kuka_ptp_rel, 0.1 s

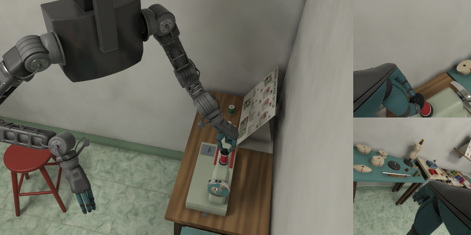R joints -16 57 -22 134 10 -63 55, 373 -258 269, 0 0 -100, 100 -1 0, 96, tips 15 -12 123, 21 106 124, 4 106 125, -13 107 122. L joints -1 24 -12 120 -7 -92 63, 475 303 304, 6 -6 -100, -71 -70 0, 9, tips 14 -29 125, 15 -62 126, 7 -45 63, -10 -43 56. Torso joints 559. Base. Camera 1165 -375 1355, -62 39 -68, 52 85 2

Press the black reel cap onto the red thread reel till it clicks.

R: PTP_REL {A1 -0.10, A2 0.08, A3 0.06, A4 0.04, A5 0.01, A6 0.03, A7 0.04}
L: PTP_REL {A1 -0.32, A2 -0.06, A3 -0.10, A4 -0.36, A5 -0.20, A6 0.60, A7 0.23}
L: GRIP(0.0)
